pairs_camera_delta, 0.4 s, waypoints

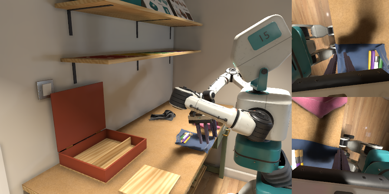R 438 242 1330, 19 98 9, 84 -11 -53, 2. L 338 256 1210, 21 96 17, -85 9 52, 27. Base. Camera 596, -1 -97 -25

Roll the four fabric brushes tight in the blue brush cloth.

R: position x=+0 y=+0 z=+1 rotation rx=+0.2 ry=+0.0 rz=+0.3 grip=-2 | L: position x=-45 y=-22 z=+12 rotation rx=+2.0 ry=-0.7 rz=+4.0 | base forward=+0 left=+0 turn_left=+0.0
